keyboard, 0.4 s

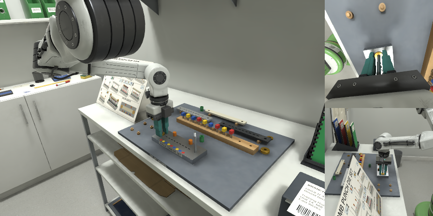R -31 398 686, 0 100 0, 75 0 66, 21. Base. Camera 443, -3 40 92, 100 7 0

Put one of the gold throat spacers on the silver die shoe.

> z12
